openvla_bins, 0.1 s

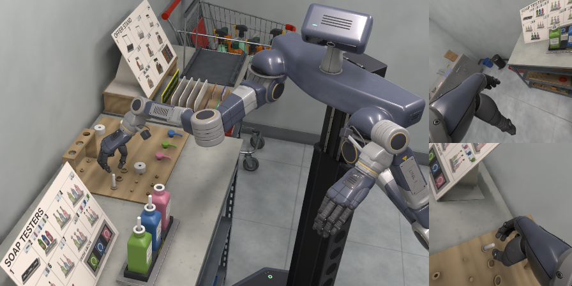R -345 82 1916, -7 82 57, -91 19 -38, 25, tips 15 27 124, 24 67 125, 6 67 125, -10 41 66, -21 39 60. L 293 182 1357, -6 82 57, 80 -31 52, 96, tips 15 12 123, 21 -106 124, 4 -106 125, -13 -107 122, -28 -104 102. Base. Camera 1286, 6 -82 -57

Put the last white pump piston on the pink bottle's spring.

128 131 130 128 128 128 62 128 130 128 128 126 128 128 126 128 128 128 128 128 128 128 128 128 128 128 128 128 255 128 128 128 128 128 128 128 128 128 128 128 128 128 128 128 128 128 128
